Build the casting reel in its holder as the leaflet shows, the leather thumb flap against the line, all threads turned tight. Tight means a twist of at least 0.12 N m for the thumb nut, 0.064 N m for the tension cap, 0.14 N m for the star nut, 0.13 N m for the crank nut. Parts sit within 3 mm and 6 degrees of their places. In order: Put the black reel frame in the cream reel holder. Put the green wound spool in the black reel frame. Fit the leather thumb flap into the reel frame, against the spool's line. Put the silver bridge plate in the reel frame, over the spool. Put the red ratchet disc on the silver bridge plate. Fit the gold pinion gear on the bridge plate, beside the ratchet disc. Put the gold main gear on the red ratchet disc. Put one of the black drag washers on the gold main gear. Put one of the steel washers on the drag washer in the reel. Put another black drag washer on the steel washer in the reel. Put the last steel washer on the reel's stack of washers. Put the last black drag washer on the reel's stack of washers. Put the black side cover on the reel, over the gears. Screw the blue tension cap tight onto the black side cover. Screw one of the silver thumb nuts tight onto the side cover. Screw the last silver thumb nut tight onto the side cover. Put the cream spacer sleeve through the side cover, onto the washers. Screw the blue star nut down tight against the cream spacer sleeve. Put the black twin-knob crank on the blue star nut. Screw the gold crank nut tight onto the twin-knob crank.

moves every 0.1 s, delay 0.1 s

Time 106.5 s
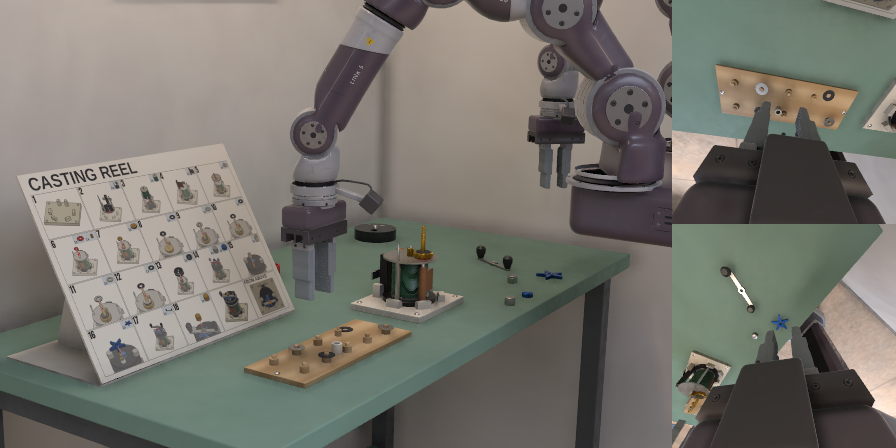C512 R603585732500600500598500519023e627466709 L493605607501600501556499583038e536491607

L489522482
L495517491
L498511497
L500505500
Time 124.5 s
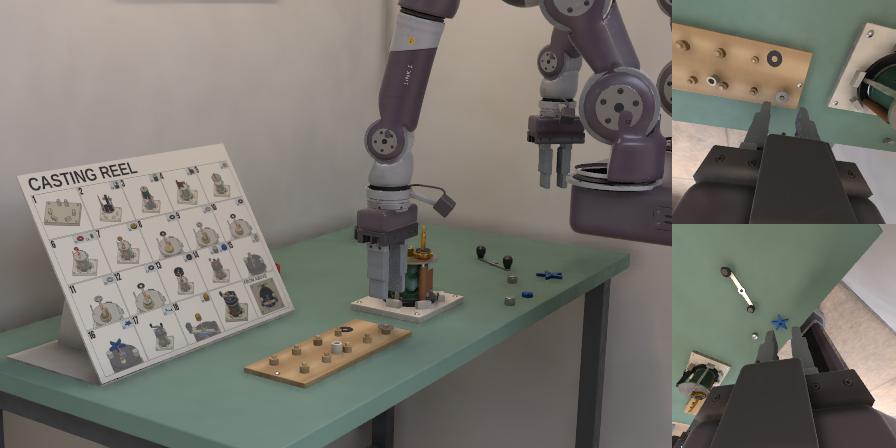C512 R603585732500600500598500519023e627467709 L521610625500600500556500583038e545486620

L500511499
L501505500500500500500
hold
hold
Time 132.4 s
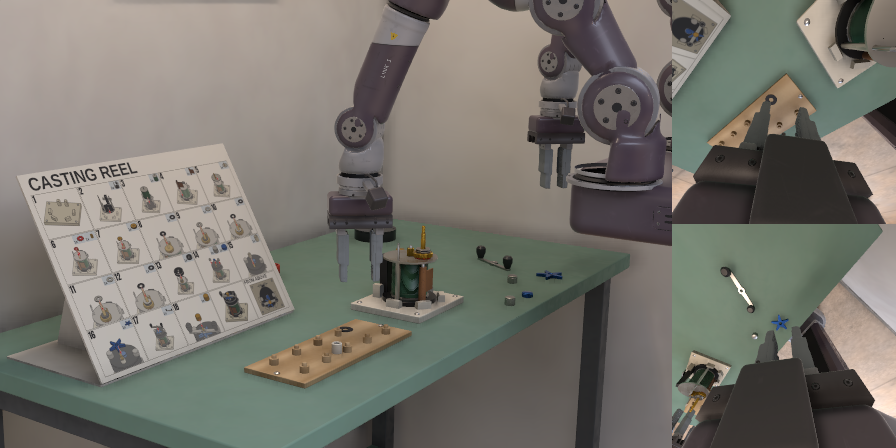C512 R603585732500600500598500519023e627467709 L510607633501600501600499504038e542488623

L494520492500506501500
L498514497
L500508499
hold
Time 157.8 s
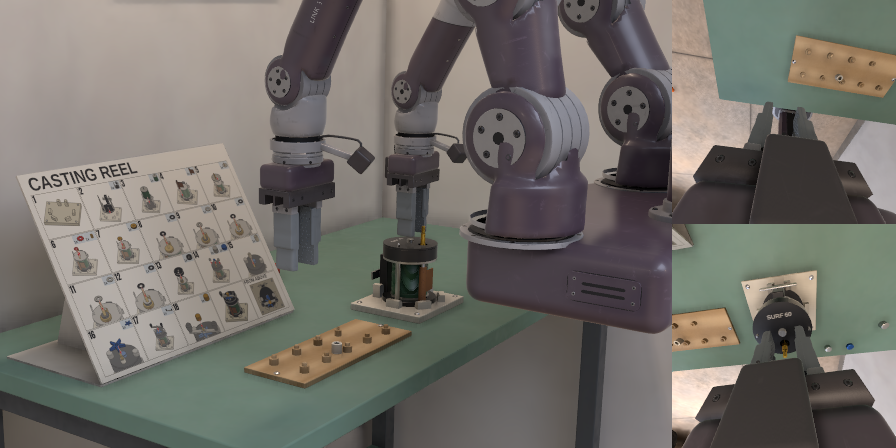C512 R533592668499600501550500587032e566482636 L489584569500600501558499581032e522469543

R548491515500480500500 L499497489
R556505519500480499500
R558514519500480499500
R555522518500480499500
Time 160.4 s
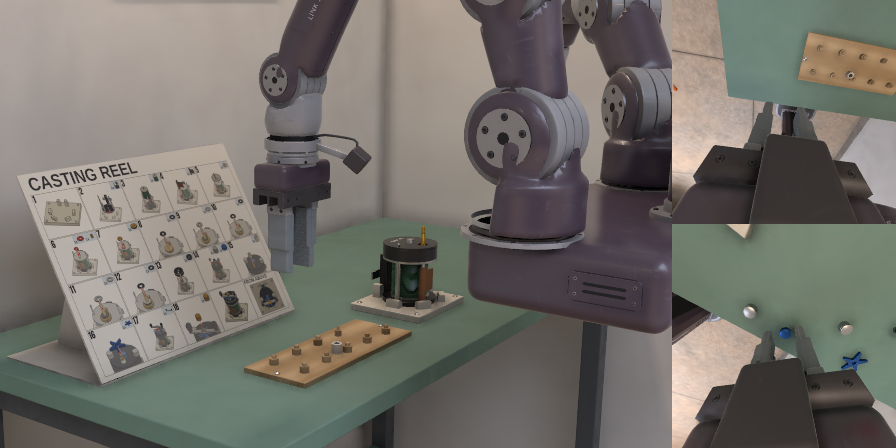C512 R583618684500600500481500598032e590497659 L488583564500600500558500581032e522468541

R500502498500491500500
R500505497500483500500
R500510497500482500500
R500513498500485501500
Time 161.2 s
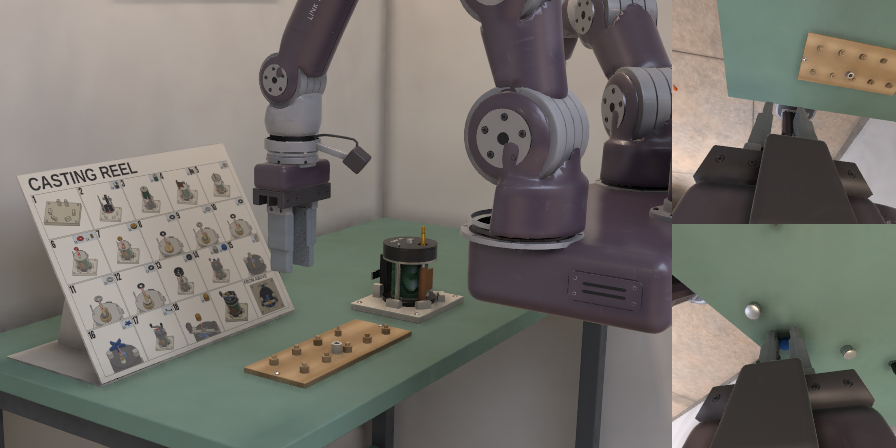C512 R583625684500600500456500590019e589502661 L488583564500600500558500581032e522468541

hold
R500501499500500500494
hold
hold
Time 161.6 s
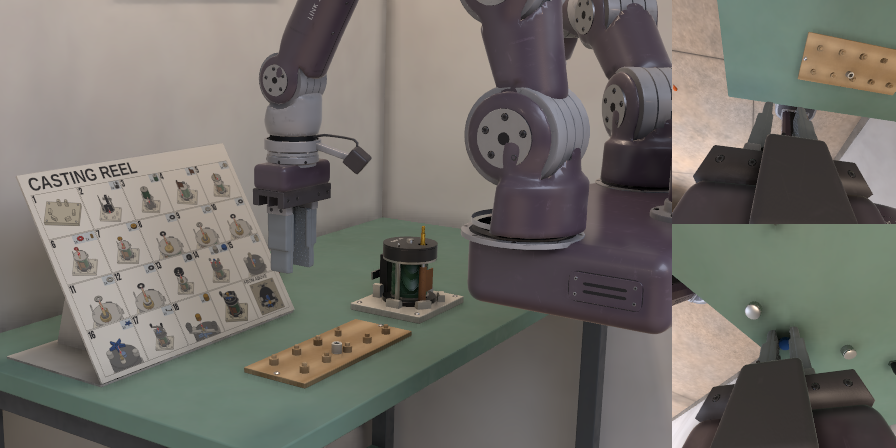C512 R583625684500600500456500590018e589502661 L488583564500600500558500581032e521469541

R500495499
R499488498
R493475497500499500500
R485465493500498500500
R473460490500497500500
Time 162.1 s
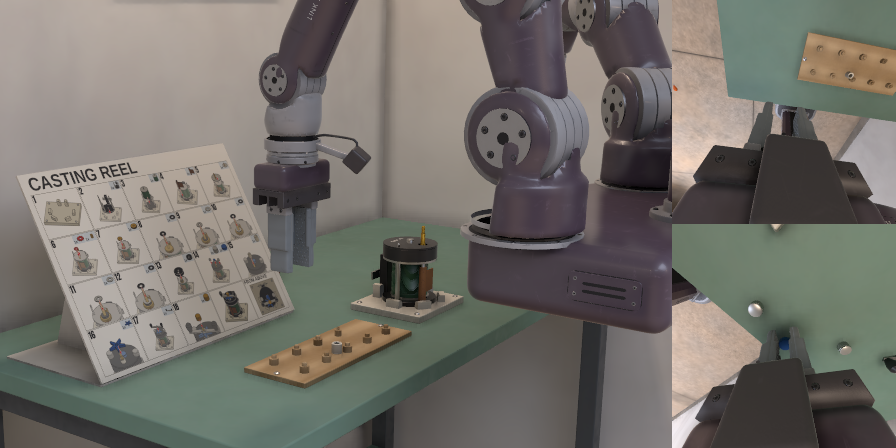C512 R581620683500600500456500590018e589498659 L488583564500600500558500581032e522468541

R463461486500497500500
R456464484500497500500
R453467483499497501500
R451467482499497501500
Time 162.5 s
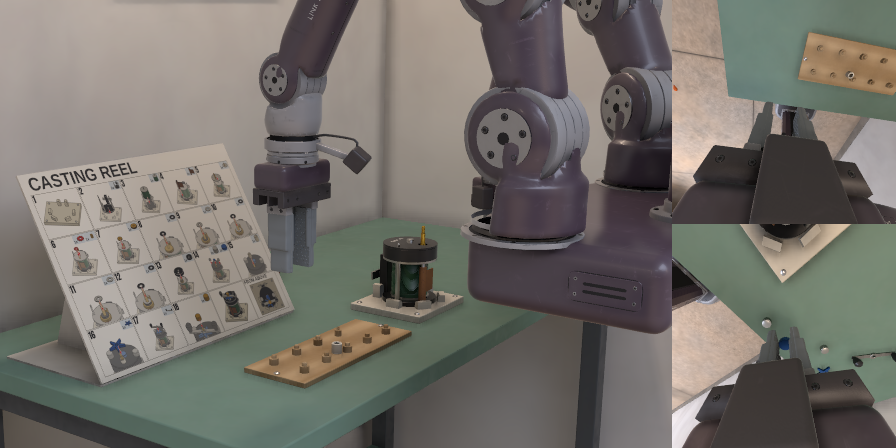C512 R567605679501600501452499588018e581486649 L488583564500600500558500581032e521468541

R451468482499497501500
R452469483499497500500
R453471483499497500500
R457481484500497501500
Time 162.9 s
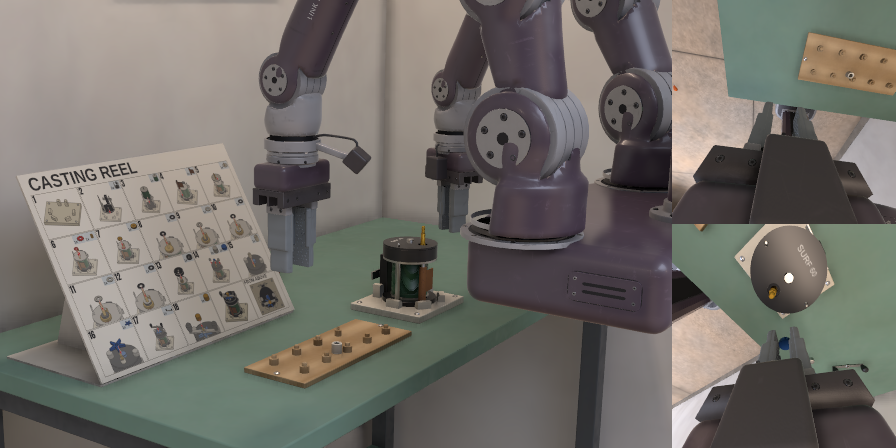C512 R547592672501600500448500586018e573479638 L488583564500600500558500581032e522468541

R462493486500497501500
R474508490
R486518495
R495518498
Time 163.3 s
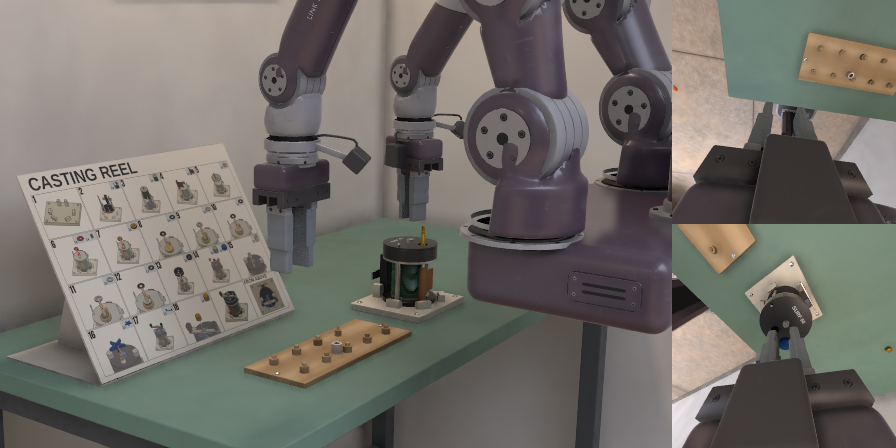C512 R532589666501600500445500584018e566480634 L488583564500600500558500581032e522468541

R499511499
R501505499
hold
hold
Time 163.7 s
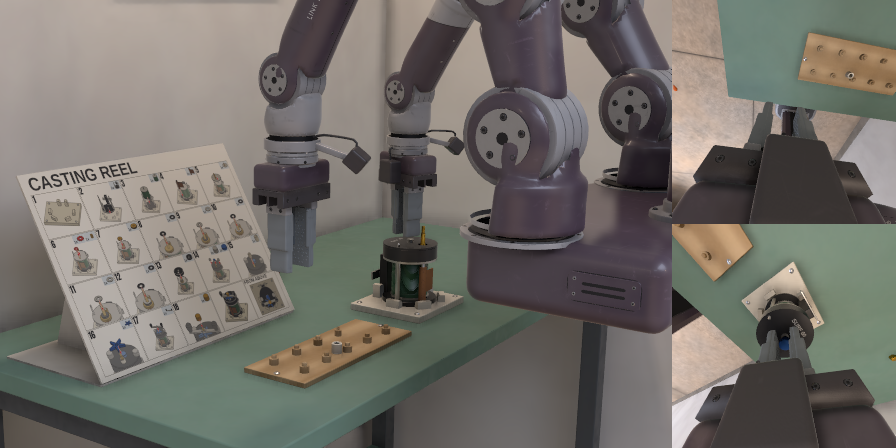C512 R530594666500600500445500584018e564484636 L488583564500600500558500581032e522468540

hold
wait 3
R500502499
R500504499
R500505500
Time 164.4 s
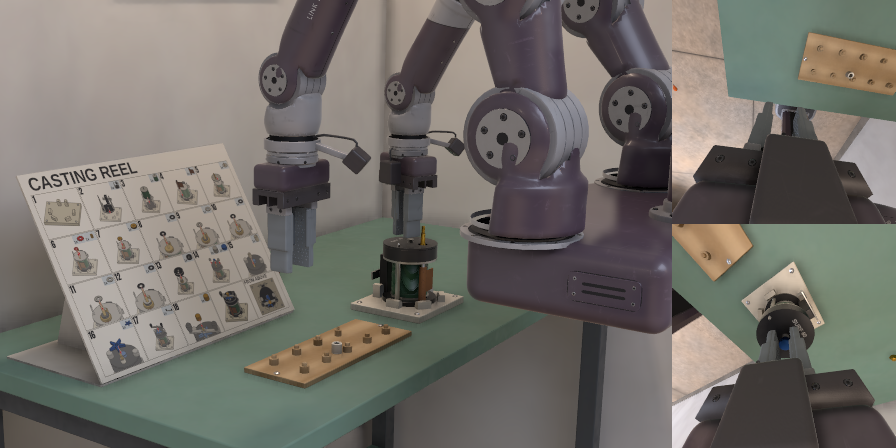C512 R530595666500600500445500584018e563484636 L488583564500600500558500581032e522468540

R500505500
hold
hold
R500500501500522500500
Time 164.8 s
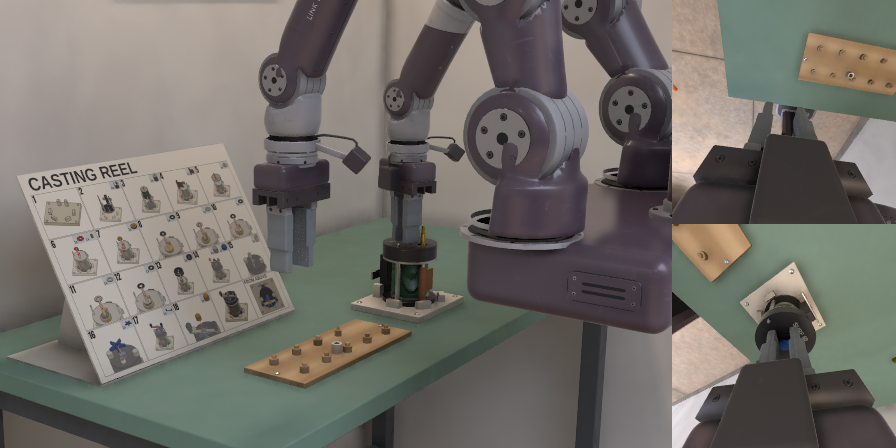C512 R530597666500600500445500584018e563486637 L488583564500600500558500581032e522468540

R500500502500543500500
R500500503500553500500
R500500504500555500500
R501500504500554499500
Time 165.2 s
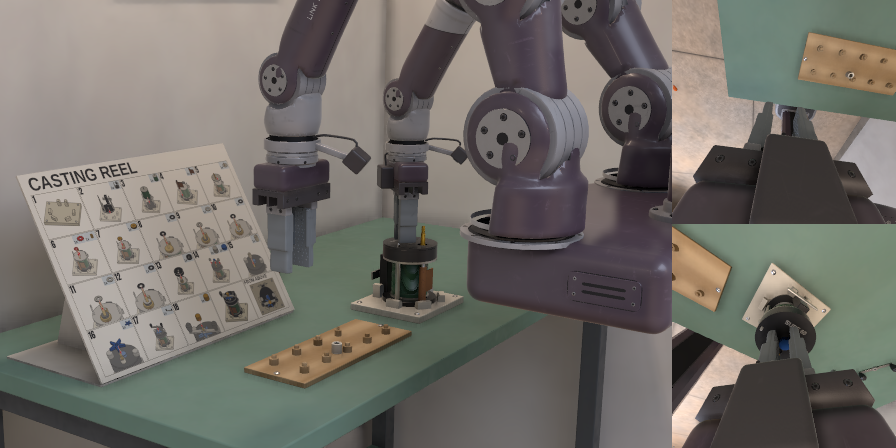C512 R530597667500600500491500600018e563486637 L488583564500600500558500581032e522468540

R502500504500553499500
R503500503501554500500
R504500503501555500500
R504500502501555500500
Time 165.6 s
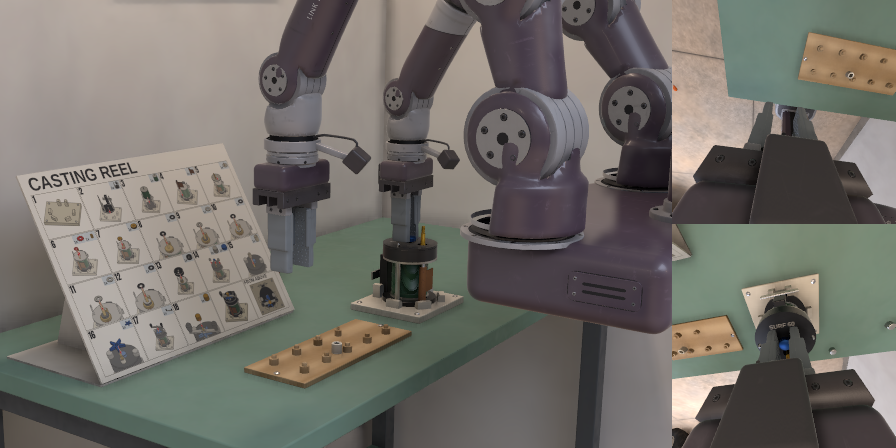C512 R530597669500600500564500577018e563487638 L488583564500600500558500581032e522468541

R505500501500555499500
R505500500500554499500
R505500500500551499500
R503500499500533500500
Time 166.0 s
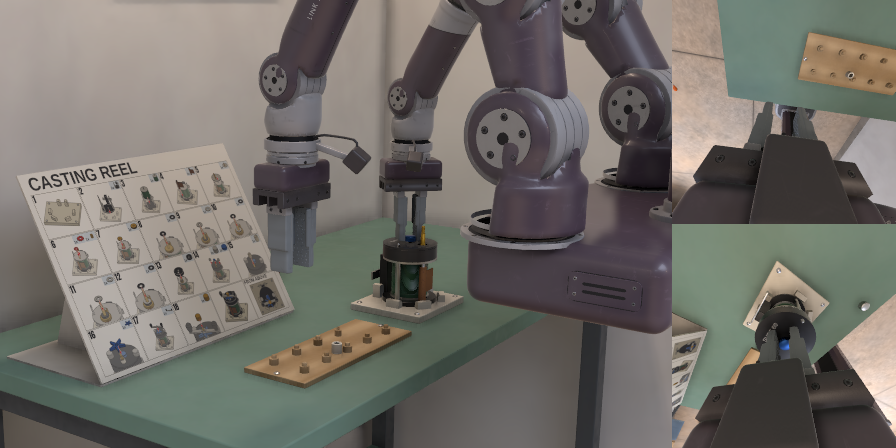C512 R532597670500600500600500509018e564486639 L488583564500600500558500581032e522468541

R502500499
hold
hold
R501500499500500499510
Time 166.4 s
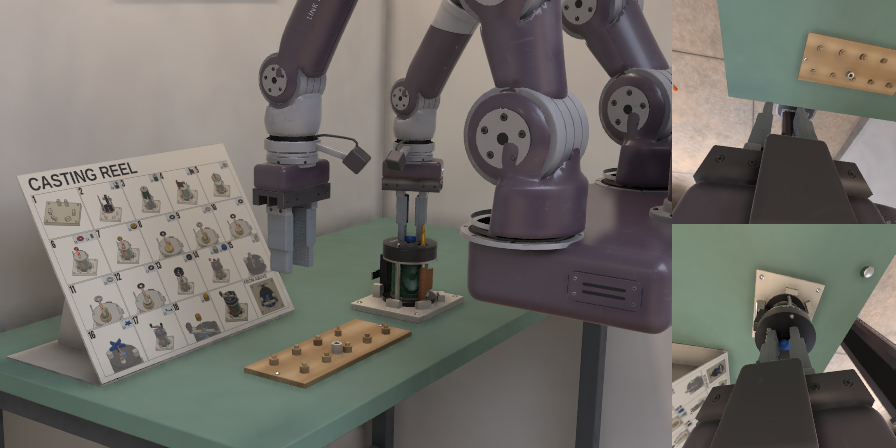C512 R532597670499600500598501480018e564486639 L488583564500600500558500581032e522468541

R501500499500500499504
hold
hold
R499498500500486501500
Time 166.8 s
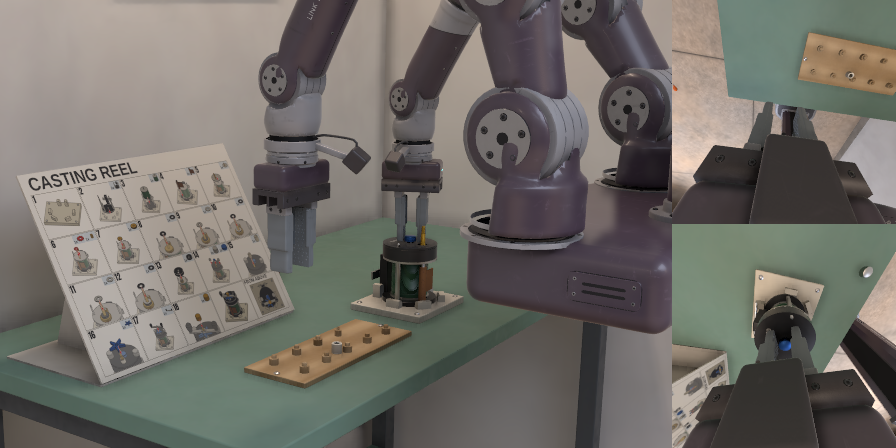C512 R532597670500600500598500480022e564486639 L488583564500600500558500581032e522468540

R497498500500463501500
R496498500500445501500
R496499498500438500500
R496498497500437500500
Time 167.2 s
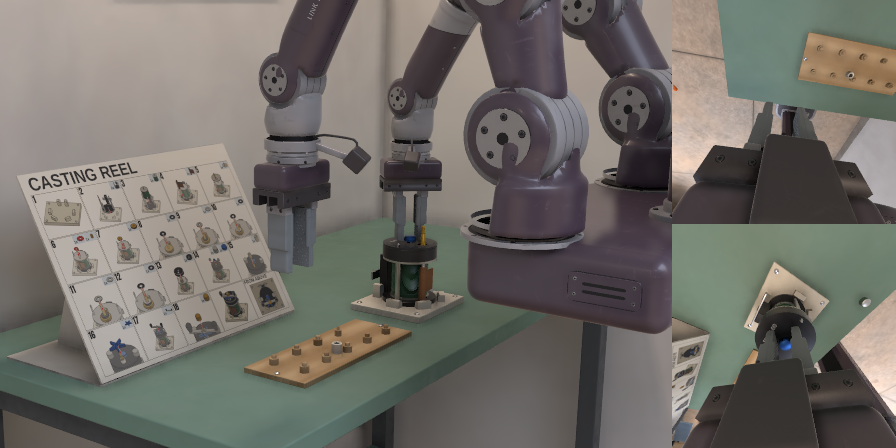C512 R531597670500600500597500524022e564486639 L488583564500600500558500581032e522468540

R496498495500439501500
R497498495500438501500
R499498494500438500500
R501498494500438500500
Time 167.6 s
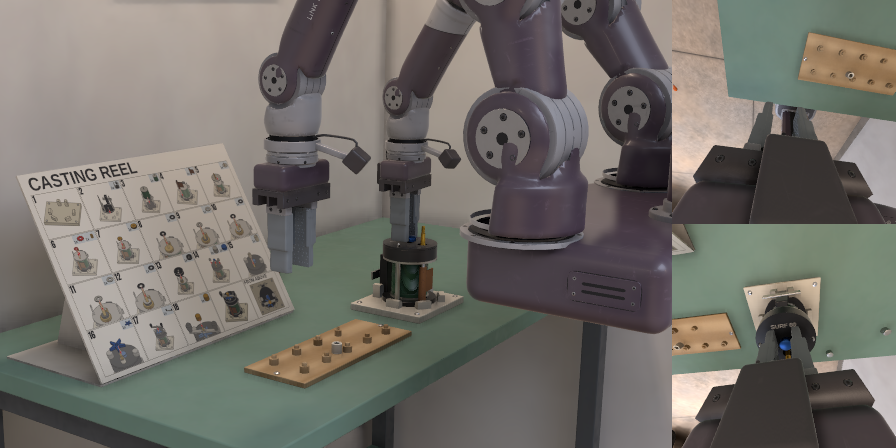C512 R529597668500600500541500591022e563486638 L488583564500600500558500581032e522468540

R501498494500438501500
R501498495500448501500
R502498496500466500500
R502499498500483500492
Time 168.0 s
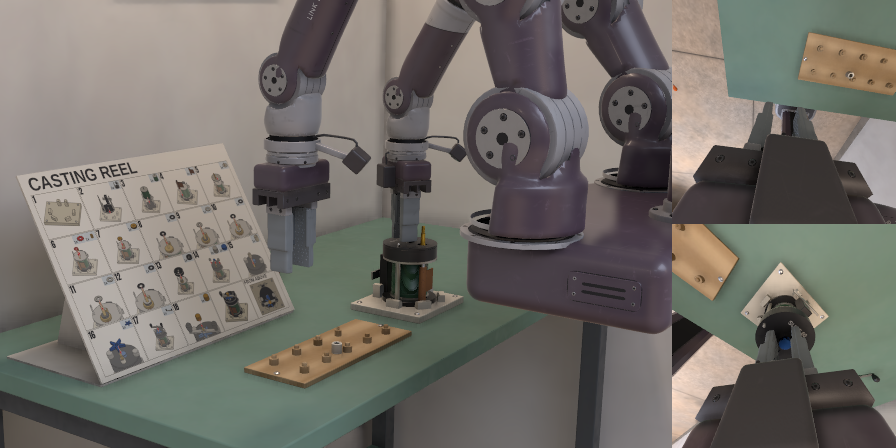C512 R529596666500600500459500591022e563485636 L488583564500600500558500581032e522468540

R501500499500493500500
hold
R500499499500500500493
hold
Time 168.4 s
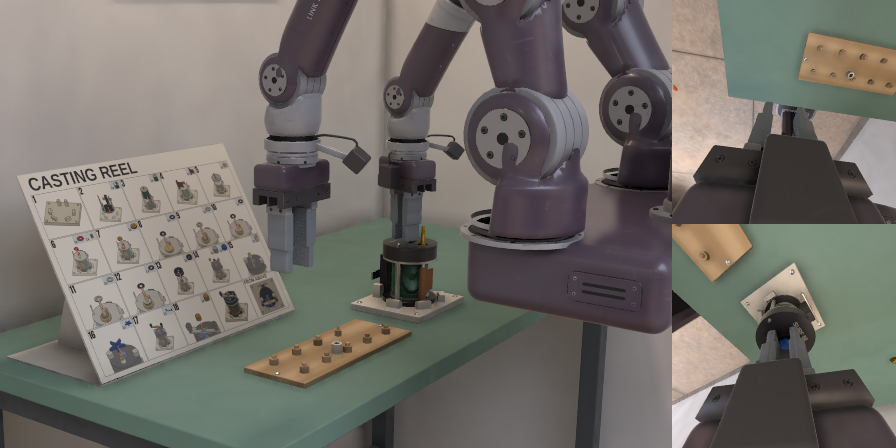C512 R530596666500600500445500583018e563485636 L488583564500600500558500581032e522468540

R501499499500501500504
hold
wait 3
R500500502500525500500
R499500504500550500500
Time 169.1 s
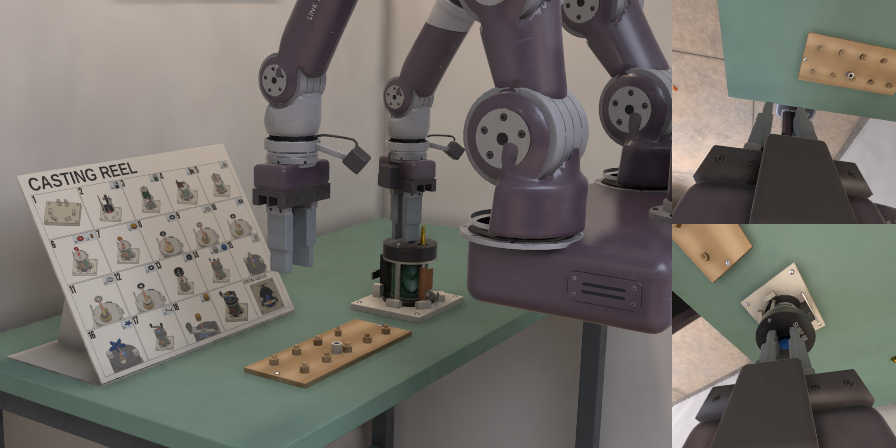C512 R530596666500600500445500584018e563485636 L488583564500600500558500581032e522468540

R499500505500561500500
R500499505500561500500
R502499505500562500500
R503500505500563499500
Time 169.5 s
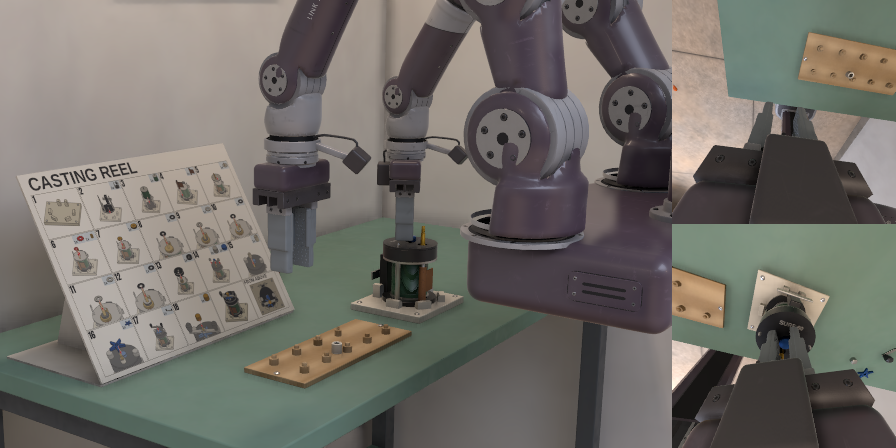C512 R529596668500600500520500598018e563486637 L488583564500600500558500581032e522468541

R504500503500562499500
R505499502501562500500
R506499501501562500500
R506500501500559499500
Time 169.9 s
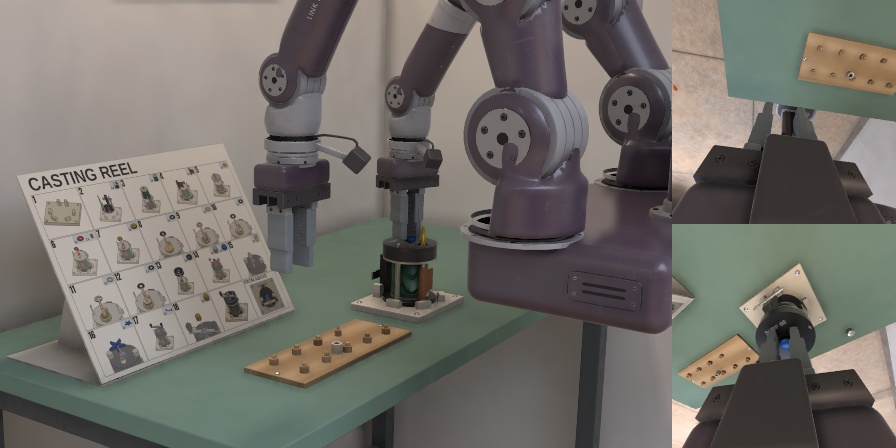C512 R531596670500600500589500545018e564486638 L488583564500600500558500581032e522468540

R505500500500544499500
R503499500501526499510
R502499499501512500505
hold
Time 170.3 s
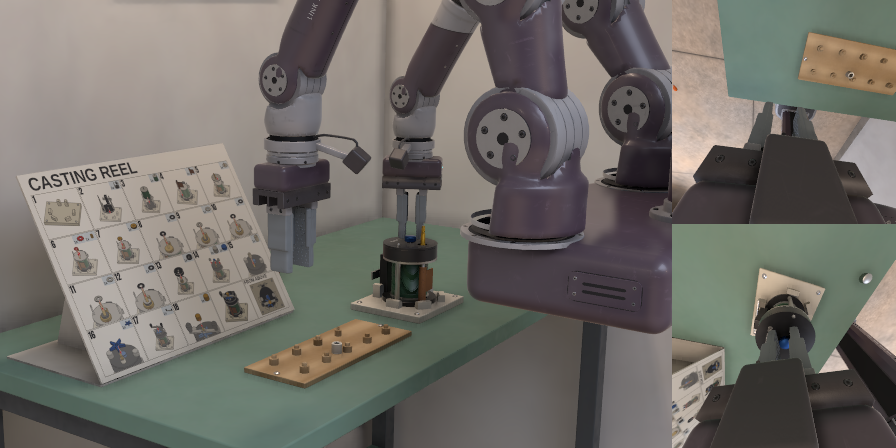C512 R532596670500600500599500483020e565486638 L488583564500600500558500581032e522468541

R501499499500500500500
R500499500500495500500
R498499500500475500500
R496499499500452500500
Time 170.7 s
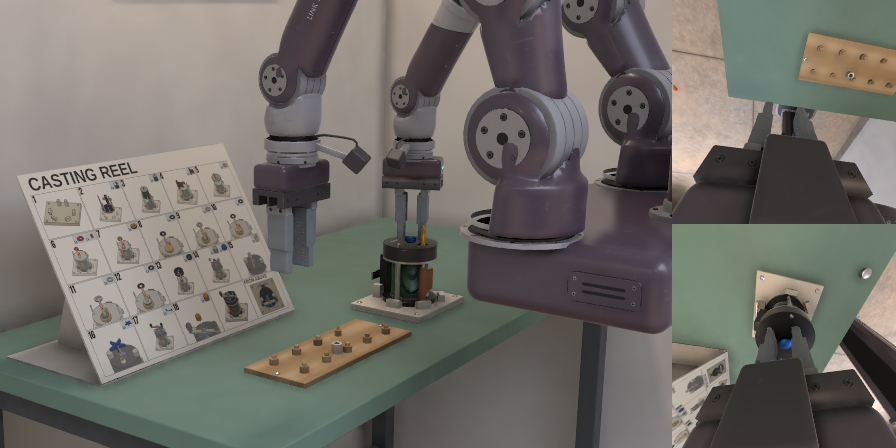C512 R532596670500600500598500482023e565486638 L488583564500600500558500581032e522468540

R495499498500440500500
R496499497499438500500
R497499496499439500500
R497499495500438501500
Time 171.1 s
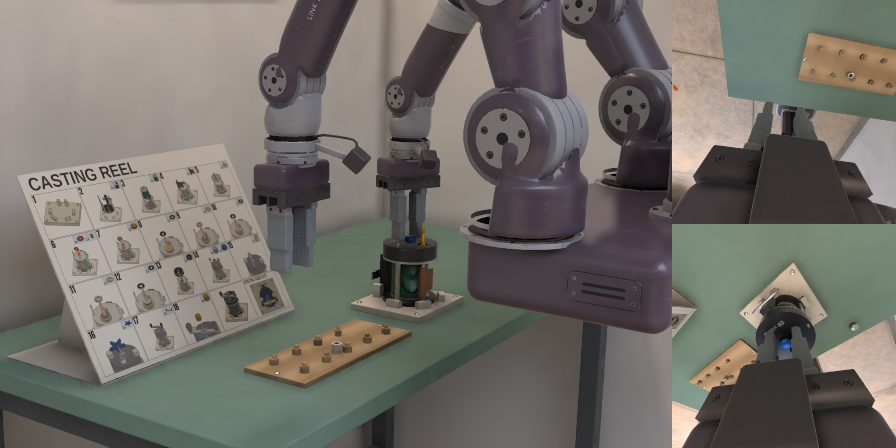C512 R530596670500600500583500555023e564486638 L488583564500600500558500581032e522468540

R498499494500437501500
R499499494500437501500
R501499494500438500500
R502500494500442500500
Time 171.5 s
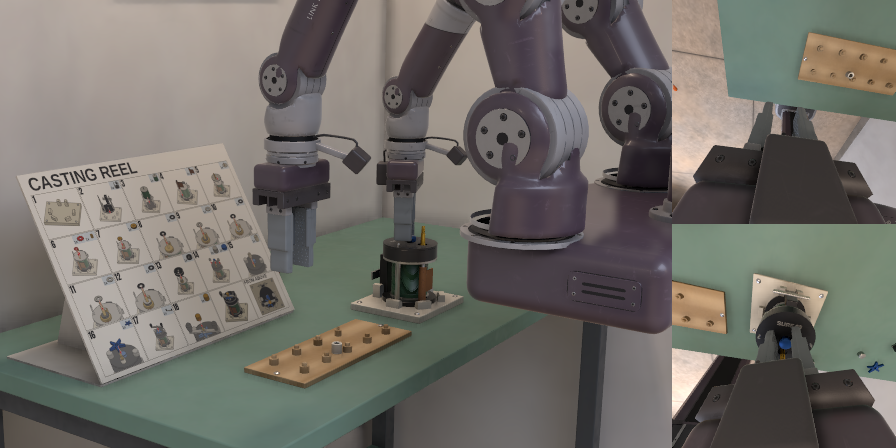C512 R529596668500600500508500600023e563486637 L488583564500600500558500581032e522468540

R502500495500457500500
R501499497500474500491
R501499498500488500500
R501499499
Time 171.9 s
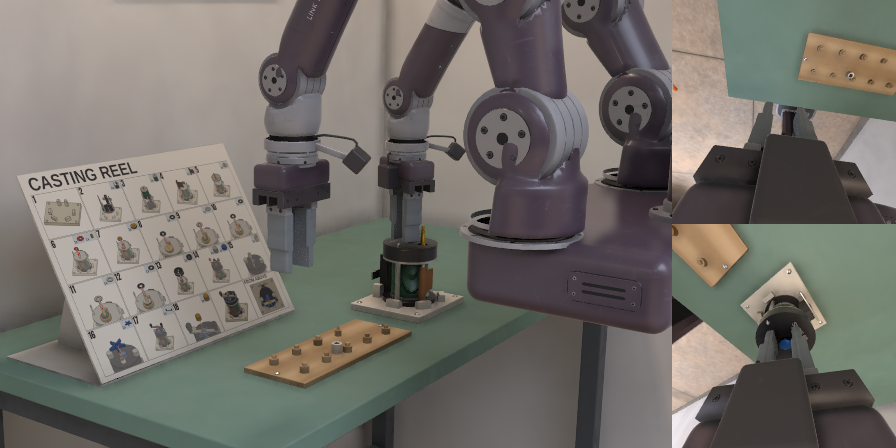C512 R530596666500600500448500585021e563486636 L488583564500600500558500581032e522468540

hold
hold
R501499500500501500493
R501499499500500500504
hold
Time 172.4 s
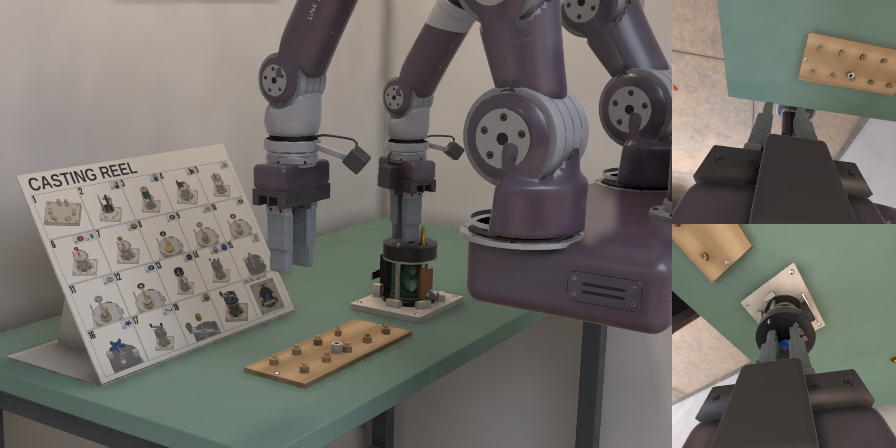C512 R530596666500600500445500583018e563486636 L488583564500600500558500581032e522468540

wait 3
R500499502500525500500
R499499504500550500500
R499499505500561500500
R501499505500562500500
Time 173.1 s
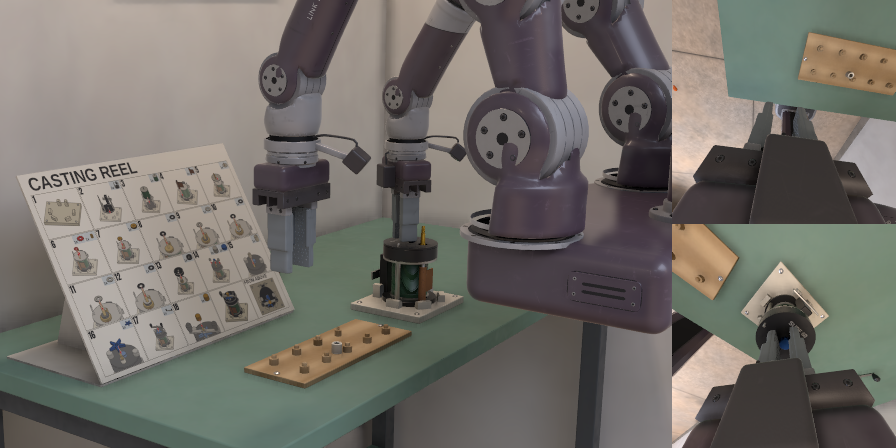C512 R529596667500600500476500597018e563486637 L488583564500600500558500581032e522468540

R502499505501563500500
R503499504501561499500e499499505 Le499501500
R504499503500561499500
R505500502500562500500
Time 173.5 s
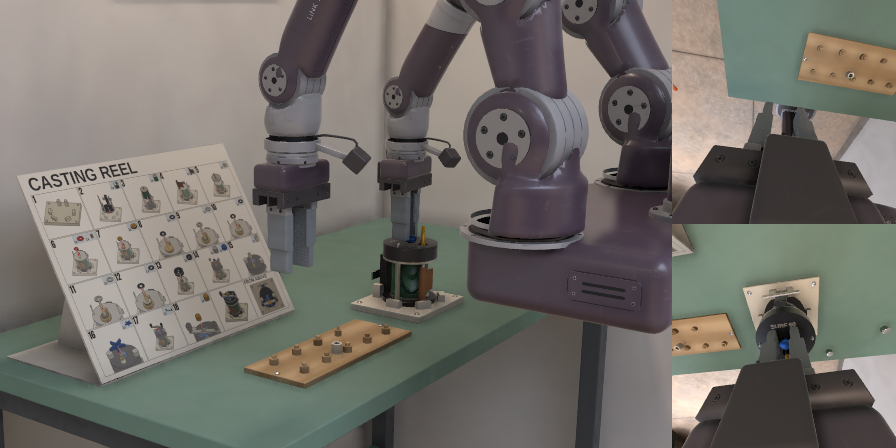C512 R530596669500600500561500579018e563486638 L488583564500600500558500581032e522468540

R506499502501563500500
R506499500501559500500
R504499499500543500500
R503499499500526500510
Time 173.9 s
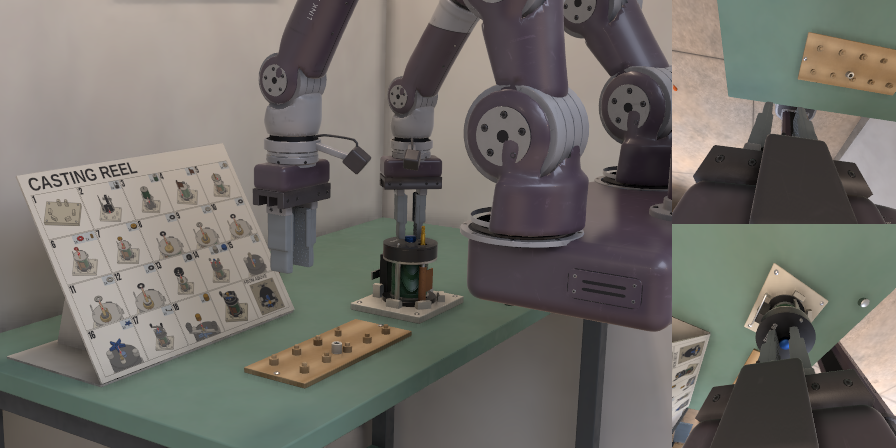C512 R532596670500600500600500503018e564486639 L488583564500600500558500581032e522468540

R502499499500511500505
R501499499500499500500
R498499499500475500500
R496499499500452500500
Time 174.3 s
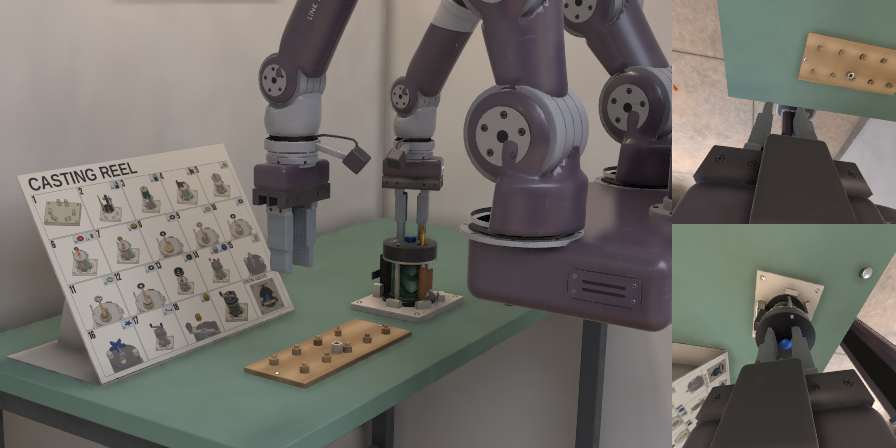C512 R532596670500600500598500481023e564485639 L488583564500600500558500581032e522468540

R496500498500440500500
R496500497500438500500
R496499496500437500500
R497499495499438501500
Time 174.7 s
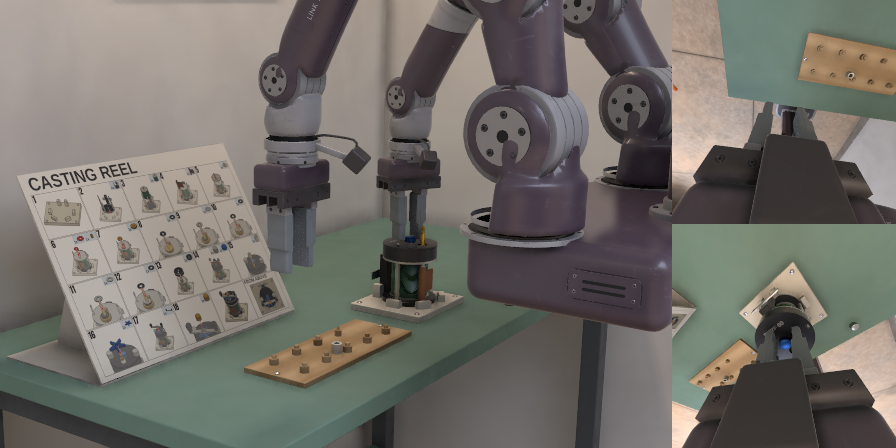C512 R531596670500600500583500555023e563486638 L488583564500600500558500581032e522468540

R498499495499438501500
R499499494500438500500
R501499494500438500500
R502499494500441501500
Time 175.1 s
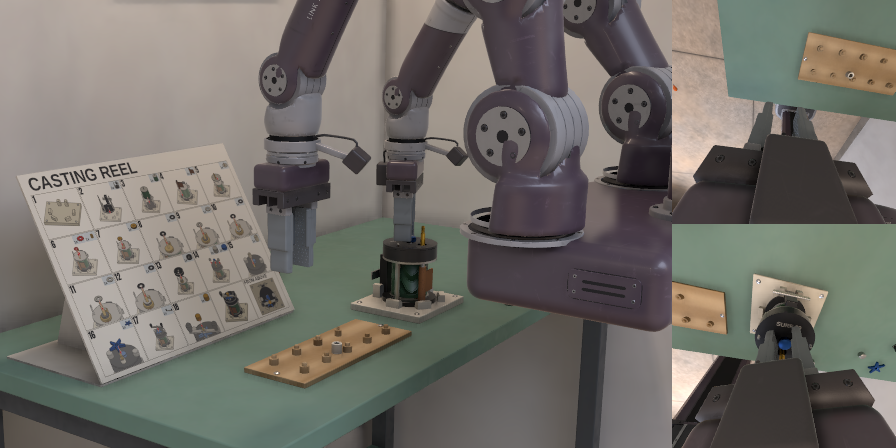C512 R529596668500600500509500600023e562486637 L488583564500600500558500581032e522468540

R502499496500457501500
R501499497500475500491
R501499498500489500500
hold
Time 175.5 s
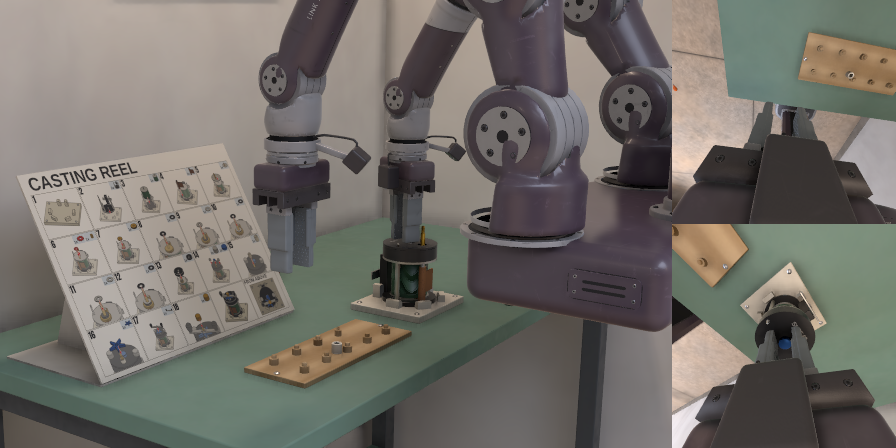C512 R530596666500600500448500585021e563485636 L488583564500600500558500581032e522468540

R501499500500500500493
hold
hold
R500499499500500500504
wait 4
R500499501501525500500
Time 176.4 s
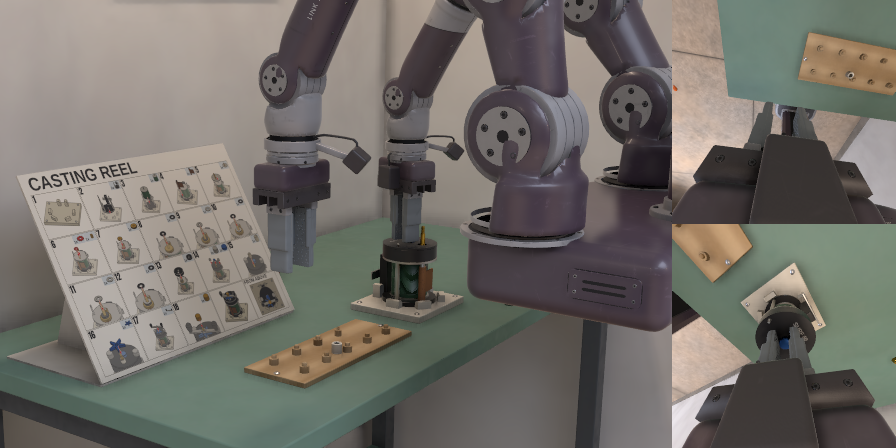C512 R530596666500600500445500584018e563485637 L488583564500600500558500581032e522468540

R499499504501550500500
R500499505500560500500
R501499505500562500500
R502499505500561500500
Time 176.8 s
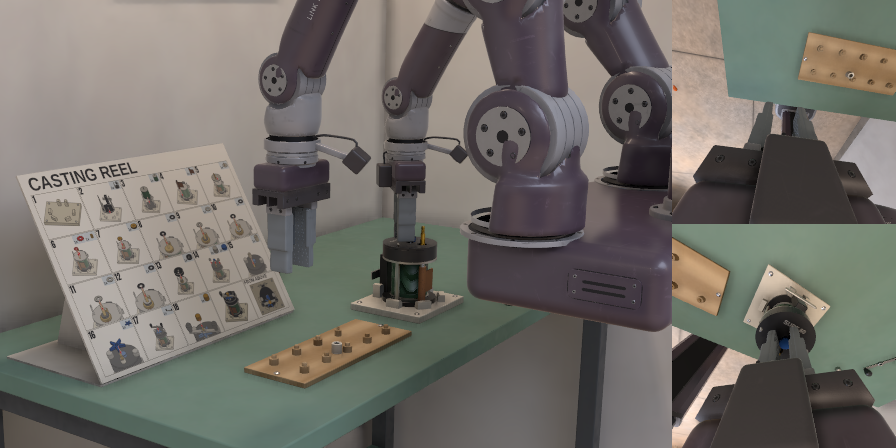C512 R529596667500600500499500600018e563486637 L488583564500600500558500581032e522468540

R503499504501563500500
R504499503501562499500
R505499502500563499500
R506499502500561500500
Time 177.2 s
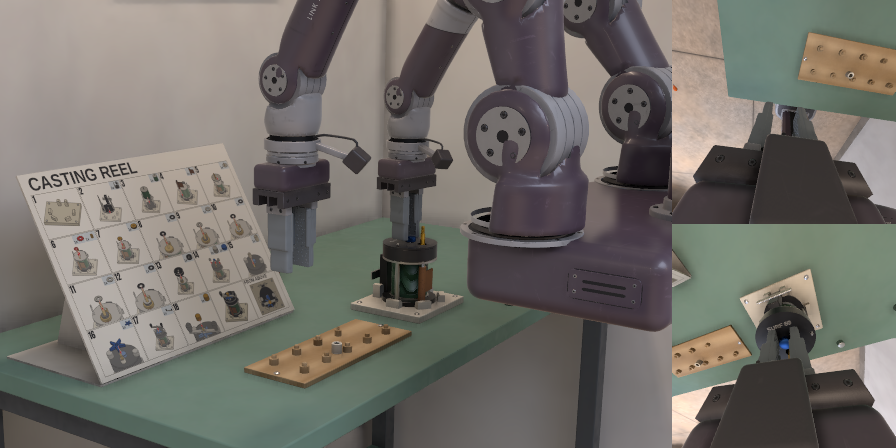C512 R530596669500600500578500563018e563486638 L488583564500600500558500581032e522468540

R506500501501558500500
R505499500500544500500
R503499499500526500510
R501499499500511500505
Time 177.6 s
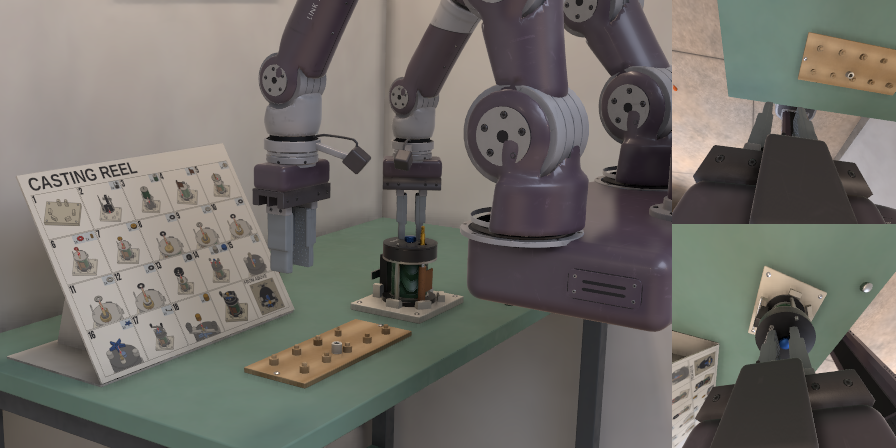C512 R532596670500600500599500490018e564486639 L488583564500600500558500581032e522468540

hold
hold
R501499499500496500500
R499499499500475500500
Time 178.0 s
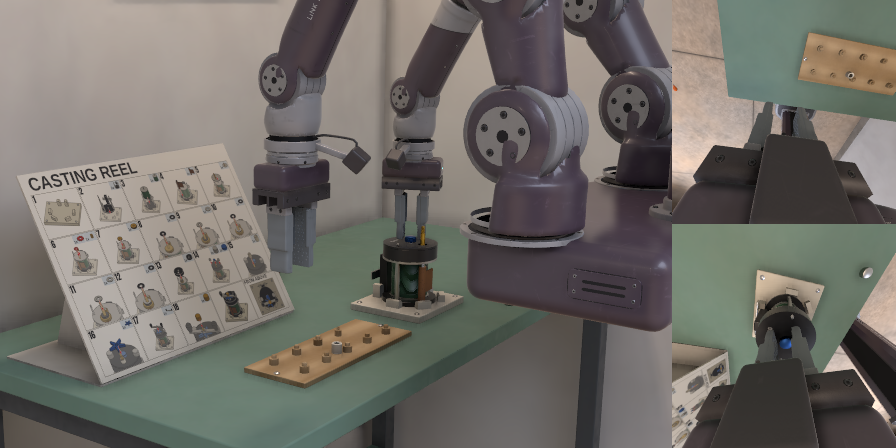C512 R532596670500600500598500480023e564486639 L488583564500600500558500581032e522468540

R496499499500453500500
R495499499500440500500
R496499497500438500500
R496499496500437501500
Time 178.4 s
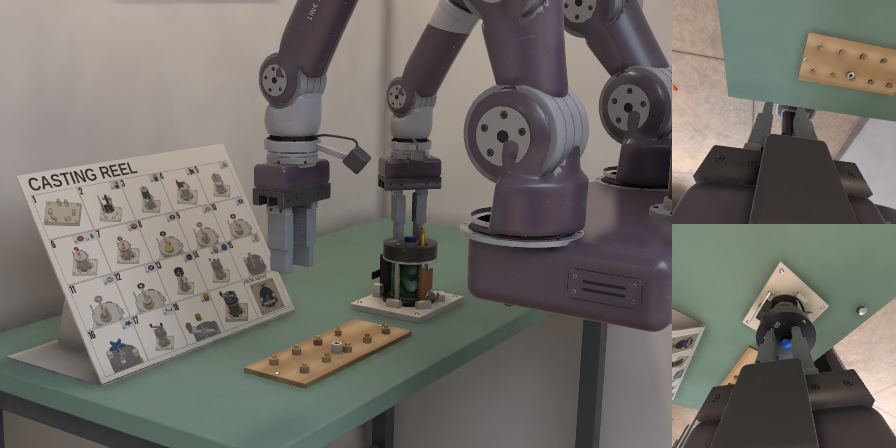C512 R531596670500600500594500535023e564486638 L488583564500600500558500581032e522468540

R497499495500438501500
R498499494500438500500
R500499494500438500500
R501499494499439500500
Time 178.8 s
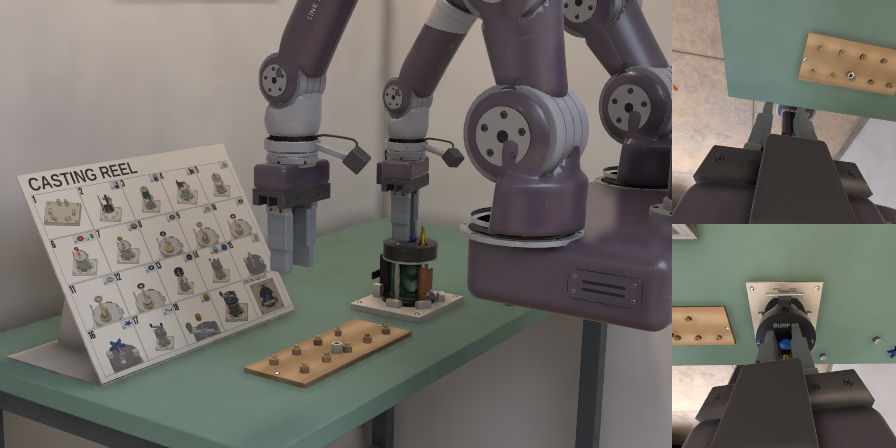C512 R529596668500600500530500595023e563486637 L488583564500600500558500581032e522468540

R502499494499441501500
R502499495500456501500
R502499497500474500491
R501500499500489500500
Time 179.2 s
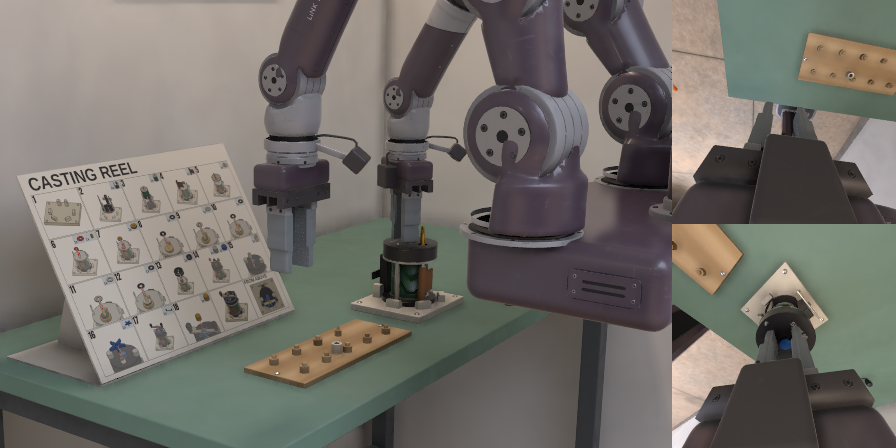C512 R530596666500600500454500589023e563485636 L488583564500600500558500581032e522468540

R500500499500497500500
hold
hold
hold
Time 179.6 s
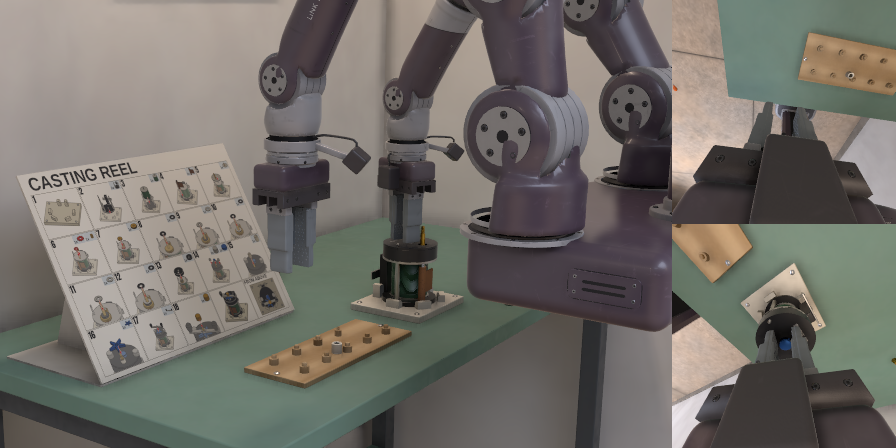C512 R530596666500600500445500584023e563486636 L488583564500600500558500581032e522468540

hold
hold
R501499500500500500494
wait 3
R500499502501525500500
R499499504501550500500
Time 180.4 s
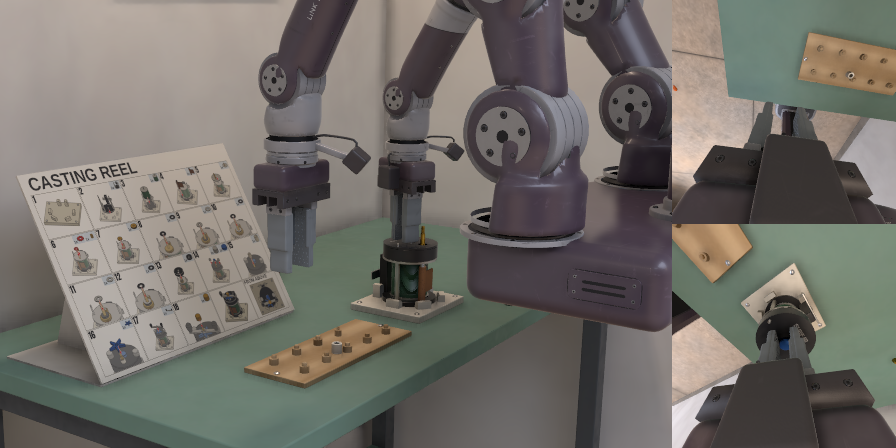C512 R530596666500600500445500584018e563486636 L488583564500600500558500581032e522468540

R500499505500561500500
R501499504500561500500
R503499504500562499500
R504499504500562499500
